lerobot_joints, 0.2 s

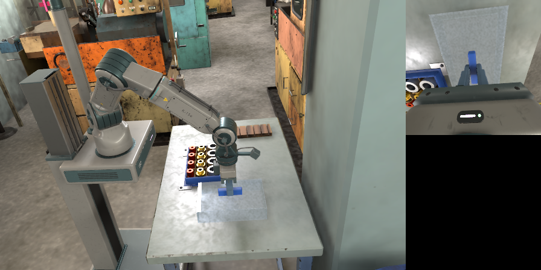R joints 56 46 39 98 -37 50 -4, 530 -253 72, 0 0 -100, 6 -100 0, 15. Torso joints 566. Base. Camera 598 -1079 796, -14 84 -52, 99 9 -11
{"j1.pos": 55.8, "j2.pos": 46.0, "j3.pos": 39.2, "j4.pos": 98.0, "j5.pos": -36.5, "j6.pos": 49.7, "j7.pos": -3.8, "grip.pos": 14, "t1.pos": 565.9, "forward.pos": 0.0, "left.pos": 0.0, "turn_left.pos": 0.0}

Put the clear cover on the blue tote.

{"j1.pos": 56.0, "j2.pos": 44.4, "j3.pos": 39.7, "j4.pos": 98.0, "j5.pos": -35.7, "j6.pos": 50.8, "j7.pos": -3.7, "grip.pos": 9, "t1.pos": 566.0, "forward.pos": 0.0, "left.pos": 0.0, "turn_left.pos": 0.0}
